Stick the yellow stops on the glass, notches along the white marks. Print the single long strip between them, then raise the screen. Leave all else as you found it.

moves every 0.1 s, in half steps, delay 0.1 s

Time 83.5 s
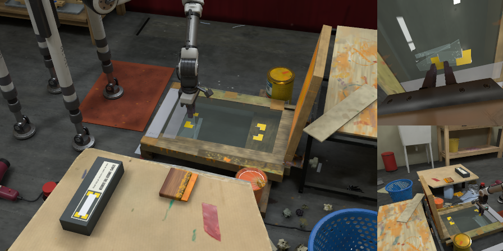C544 R487819602500600500471500404019e488703672

hold
R500496500
R497486501500500500532
R485478501
R468476501500498500540
R453484500500496500540
R451494501500494500540
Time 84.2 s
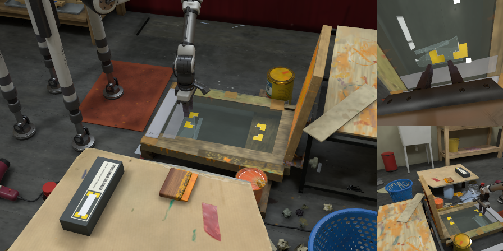C544 R481815602500600500472500404051e487701673

R457500501500494500540
R468500499500496500540
R483500500500498500530
hold
hold
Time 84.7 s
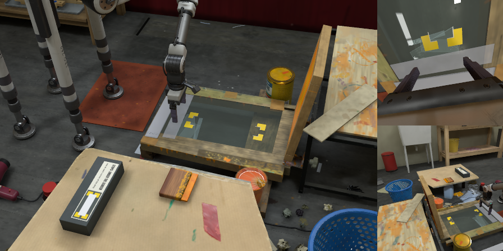C544 R474815602500600500475500403110e485703675

R500500500
hold
R498506499
R496516501500502500500
R495524502500504500500
R497524501
R500518500
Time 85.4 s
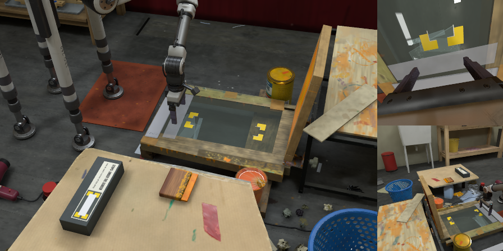C544 R474818602500600500473500404110e485706674

R500510500
hold
R500508500500500500490
R500508500500500500490
R500508500500500500490
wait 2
R501508503500500500490
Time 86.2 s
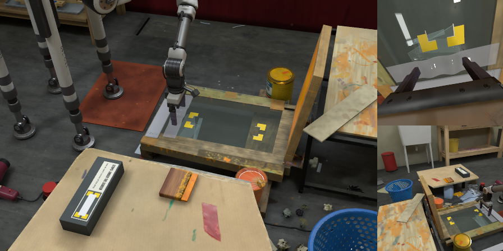C544 R474819602500600500473500404100e486707674

R501508503500500500490
R499508502500500500496
hold
hold
R499508502500500500490
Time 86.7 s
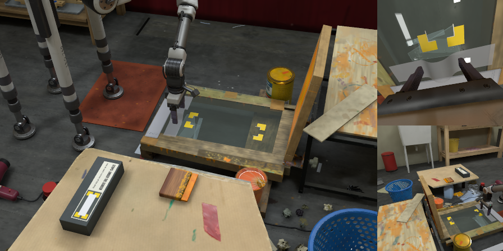C544 R474819602500600500473500404087e486706674

R499508502500500500490
R499508502500500500490
R499508502500500500490
R499508502500500500490
hold
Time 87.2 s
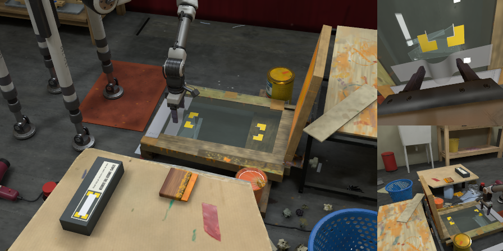C544 R474819602500600500473500404072e486706674

R500508500500500500497
hold
hold
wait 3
R500508489500498500500
R496508475
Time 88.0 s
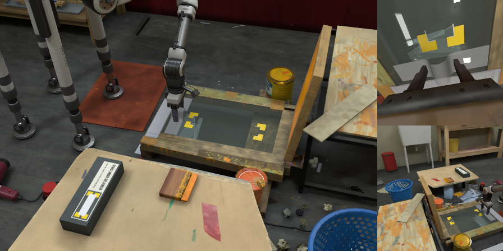C544 R474819601500600500473500404064e486707674

R491508454500496500500
R486508438500494500500
R484508426500492500500
R485508424500490500500
R489508424500486500500
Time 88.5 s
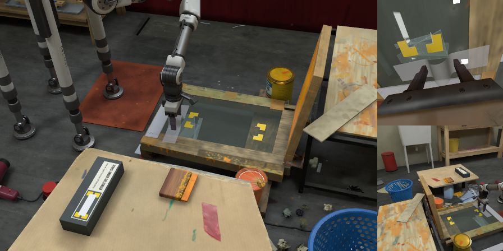C544 R471819589500600500477500403064e490713666

R494508423500482500500
R499508425500476500500
R504508429500470500500
R515508442500464500500
R521508454500460500500
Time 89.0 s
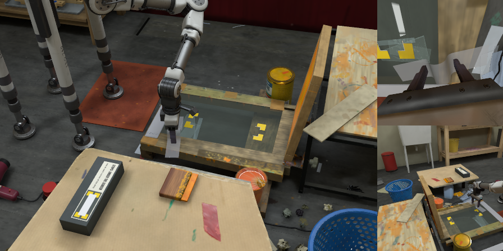C544 R471819571500600500497500400064e493723652

R527508467500460500500e499520478
R529508474500460500500e500514483
R533508478500458500500e498514489
R535508481500458500500e500508487
R540508485501458498500e502504488
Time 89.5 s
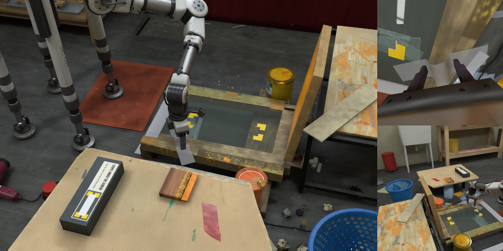C544 R478819562499600500534500406064e493729646

R543508488501460498500e507494488
R544508490500460500500e503498492
R548508492500460500500e499504496
R550508492500458500500e496510499
R555508495500458500500e502500494
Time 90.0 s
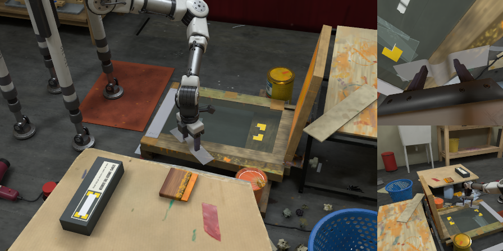C544 R489819560500600500564500423064e493729644

R561508497500458500500e502498494
R568508501501460498500e501500496
R570508506501460498500
R572508513500460500500
R569508527500460500500e497498514
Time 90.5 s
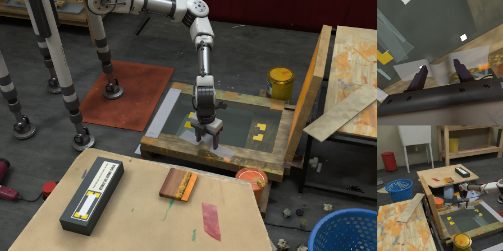C544 R505819560500600500586500449064e493729644

R561508543500462500500e497488525
R546508559501468498500e493488538
R535508568500478500500e486494550
R526508573500488500500e482494555
R523508572501494498500e480494555
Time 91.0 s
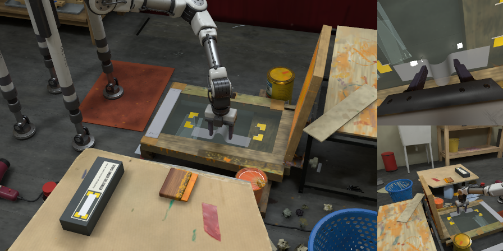C544 R516819573500600500596500471064e491726653

R517508559e485492541
R510508542
R506508524
R502508511
hold
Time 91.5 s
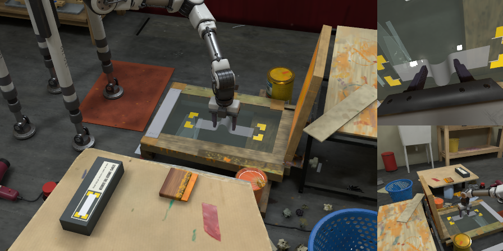C544 R519819582500600500596500472064e489724660

hold
hold
R501508503
R502508505500500500522
hold
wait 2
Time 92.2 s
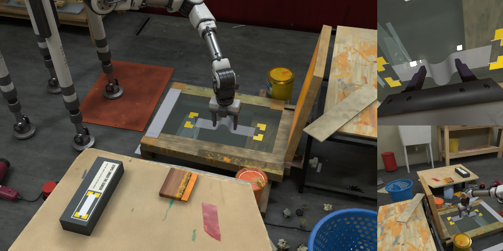C544 R519819583500600500596500472078e489724660

hold
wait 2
R501508504
R501508509
R502508511
R500508511
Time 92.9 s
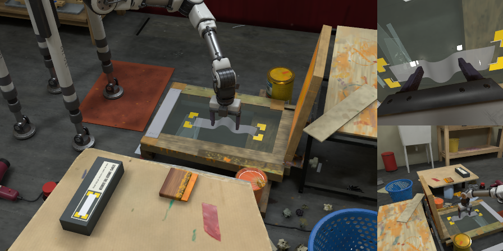C544 R520819584500600500596500472086e489724661

R500508506
R499508502500500500523
hold
hold
hold
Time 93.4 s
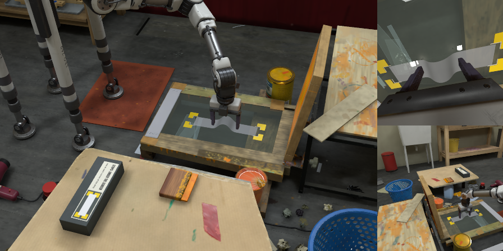C544 R520819584500600500596500472086e489724661

hold
hold
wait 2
R497500501
R497488501
R500470500
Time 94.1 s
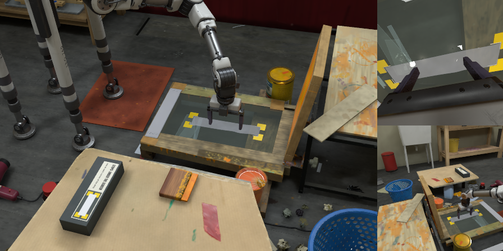C544 R519819584500600500596500472109e489724662

R501454498
R500458500
R500470500
R500486500
hold
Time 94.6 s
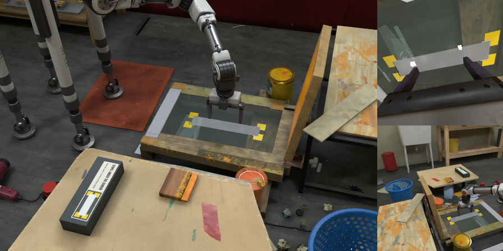C544 R520810584500600500596500472109e489720664

hold
hold
R506490494501500498500
R513474488499500496496e509482493
R527450474497500490500e515470488
R536430464496500488491e519460483
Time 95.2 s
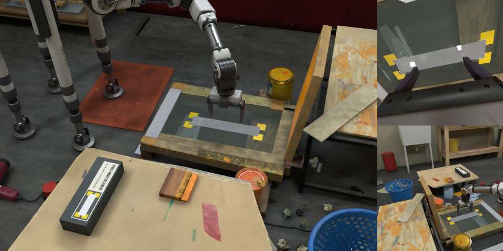C544 R521808583501600500596499472109e490719663

R546412455497502486500
R550402450495502485488
R551398448495500485500
R551398448495500483496
R553398449495500483500e519452466
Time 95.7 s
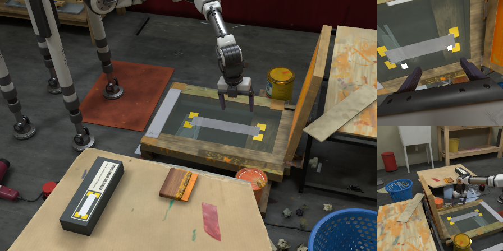C544 R533784571514599496595485472091e495706656

R553400449495500483495e517450464
R554398450495500483500e517448464
R553400449495502483500e516452461
R553398449495502485500e512454462
R553394449495500483495e509450457
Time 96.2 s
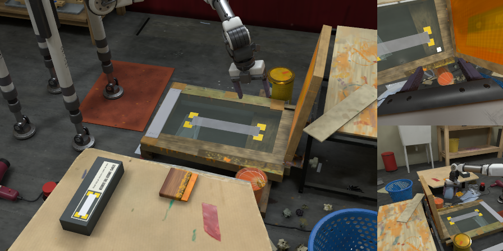C544 R545761559526596492592472472086e499696649

R553402449495500483500e508452454
R551400448495500483496
R553392449494500483500
R553402449495500485495
R556404450495502485500e503462444
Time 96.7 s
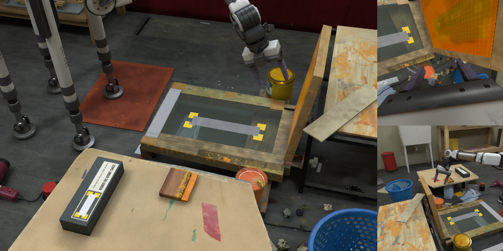C544 R559733545540591488587458473072e501683634

R561414450497502486500e499460438
R571444458498500489500
R577474464
R575504474499500497500
R564524481
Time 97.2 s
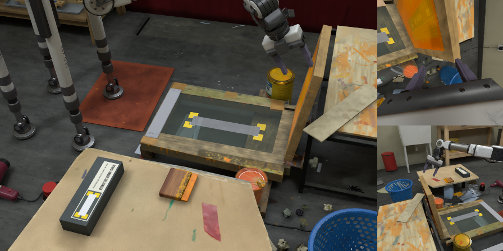C544 R574718535547587486583451474072e501678621

R547540487
R533544491
R524544494
R517534495
R508520496
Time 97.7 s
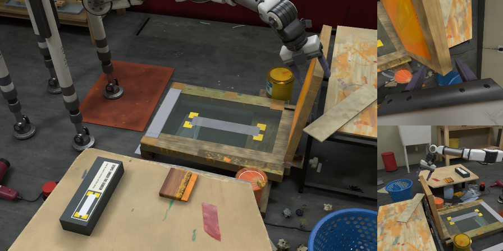C544 R586727531548587485583450474072e501685609

hold
hold
hold
R490496505500500500494e500490517
R476492508498500499489e502484537
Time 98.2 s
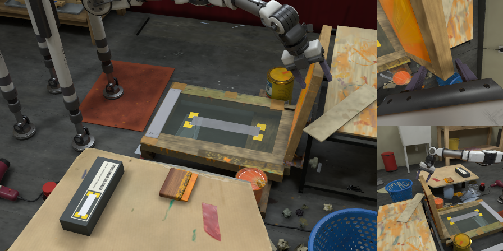C544 R587728531548587485582450474072e501686609

R451486516
R430488522501500498500
R414488526501500498500
R407496528501500498493
R404500531e492482576
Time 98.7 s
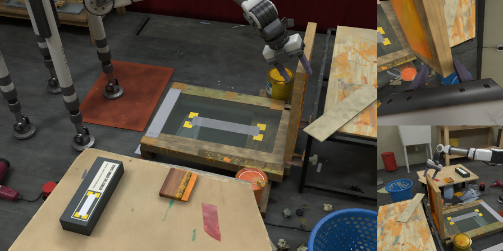C544 R571725536550585484581448474055e501682623

R401506532500500500500e489482571
R401512532498500499500e489490566
R402518530499500497500e489498560
R402522528e489496549
R404526529
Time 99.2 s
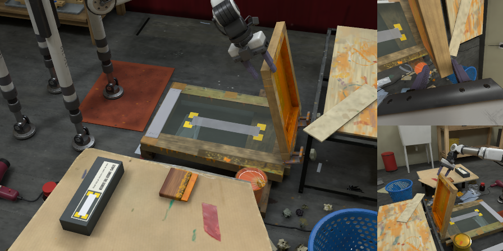C544 R547727544552584484580446475055e499679641

R407534528500500500500
R409542529499500497500
R412548525e494512530
R416554525501500498504e496514522
R421560524501500498500e498520510
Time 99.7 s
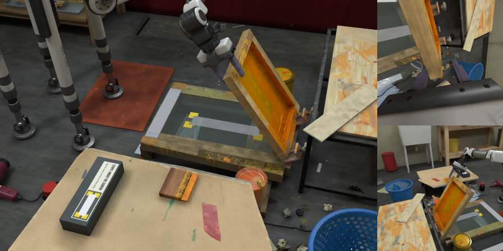C544 R522738552554583483579444475055e497681652

R423568523e501528509
R429572521e503534503
R433576520500500500505e504538499
R438580518e506546496
R443584517499500502509e505550493
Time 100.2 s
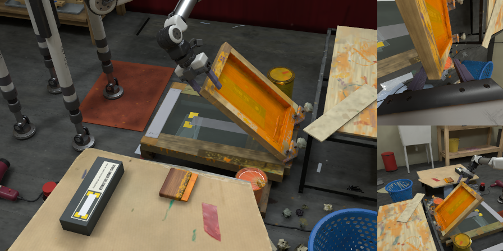C544 R504757557554582483578443475065e497690652

R447588517501500503500
R452590515501500503504
R457592512501500503500
R464592510501500504508e499554485
R473588509502500507500
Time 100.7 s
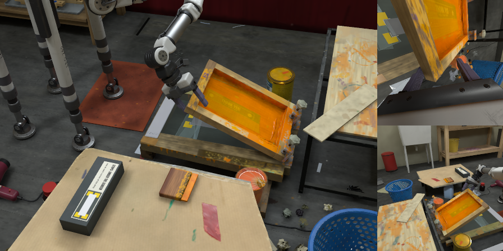C544 R493777561553583483579445475085e498702650

R481582506504500508509
R490574505503500510500
R493568502503500510504
R499560502504500508500
R500554500504500508504e499520491
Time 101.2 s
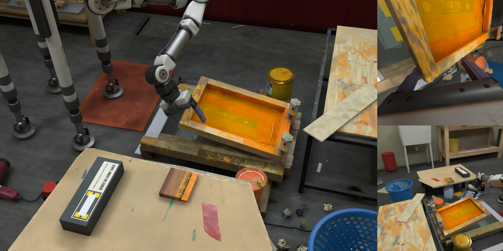C544 R488797562546587485583451474102e497714648

R503546499502500505500
R504540499501500504504
R504534499501500504500
R504530499501500504500
R504526499501500503500
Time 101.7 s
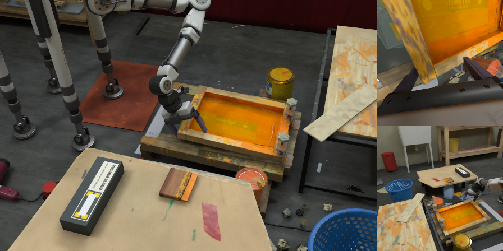C544 R488810562541590487586457473110e496720647

R502522501
R495512502
R488502504
R483498505
R481494506
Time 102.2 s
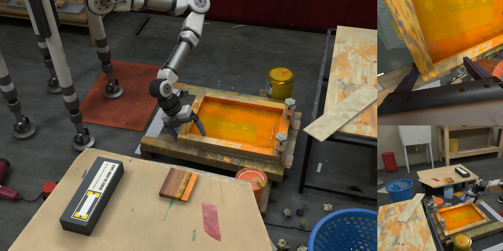C544 R486812563541590487586457473110e495723647

R488492504
hold
R500498500
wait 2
R498488499
R498474499502500501500
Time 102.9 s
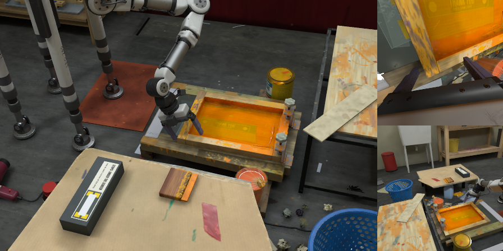C544 R484811563541590487586457473110e495723647

R496448499502502501500e511464500
R495428496503504499500
R492418476507514492500
R489420454512524485500
R490428433518534479500
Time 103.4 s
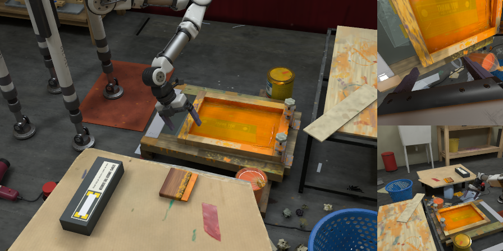C544 R482794559544589487581455464110e499713641

R491434424522538474500
R491440418522540474500e514450373
R491440418520540473500e505444381
R491440418522540474500
R490442416522540474500
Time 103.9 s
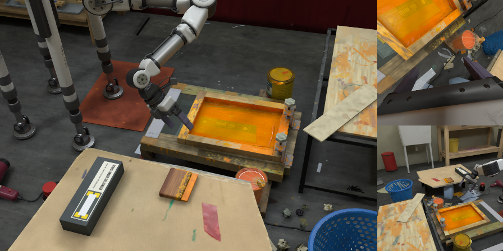C544 R480778539559580485552449431110e502700612

R493448413524540475500
R497454409526540475500
R500462406528538476500e467454403
R501470404530536477500e462456405
R505478400532534477500e457466408
